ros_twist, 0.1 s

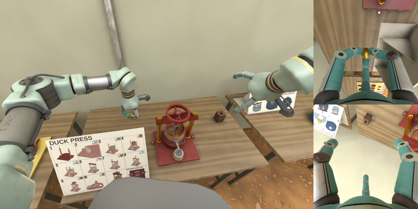R 515 -306 438, 65 -13 -75, 7 99 -11, 140, tips 0 -78 147, 68 39 147, -68 39 147. L 540 183 220, 0 0 -100, -69 -73 0, 17, tips 0 16 146, 14 -8 145, -15 -8 146. Base. Head 6 44. Camera 109 8 738, 72 7 -70, 10 -100 0

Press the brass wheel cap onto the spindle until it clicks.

right_twist: {linear: {x: 0.000, y: 0.000, z: 0.000}, angular: {x: 0.00, y: 0.00, z: 0.00}}
right_gripper: {position: 0.140}
right_thumb: {thumb_x: 0.000, thumb_y: 0.000, thumb_z: 0.000}
right_index: {index_x: 0.000, index_y: 0.000, index_z: 0.000}
right_middle: {middle_x: 0.000, middle_y: 0.000, middle_z: 0.000}
left_twist: {linear: {x: 0.038, y: -0.198, z: 0.135}, angular: {x: 0.01, y: 0.01, z: 0.56}}
left_gripper: {position: 0.002}
left_thumb: {thumb_x: 0.000, thumb_y: 0.000, thumb_z: 0.000}
left_index: {index_x: 0.000, index_y: 0.000, index_z: 0.000}
left_middle: {middle_x: 0.000, middle_y: 0.000, middle_z: 0.000}
cmd_vel: {linear: {x: 0.000, y: 0.000}, angular: {z: 0.00}}
head: {pan: 0.00, tilt: 0.00}
